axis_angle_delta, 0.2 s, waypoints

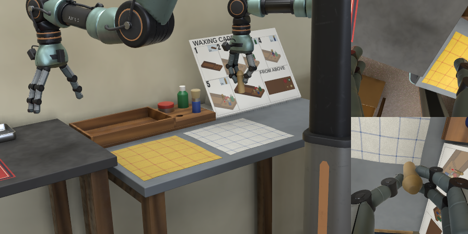R 350 -374 154, 0 0 -100, 98 -19 0, 10, tips 0 -14 144, 12 16 146, -12 10 145. L 545 237 206, 0 0 -100, 0 -100 0, 126, tips 0 75 145, 12 -74 147, -12 -74 147. Base. Camera -446 1022 510, 59 -76 -29, -80 -60 -5

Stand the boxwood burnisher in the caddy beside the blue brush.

right position: 4.4 2.6 1.8; rotation: 0.01 0.02 -1.00 2.5; gripper: 0.0; thumb: 0.0 1.4 -0.6; index: 0.0 -1.6 -0.6; middle: 0.0 -0.7 -0.3
left position: 0.0 0.0 0.0
base: 0.0 0.0 0.0
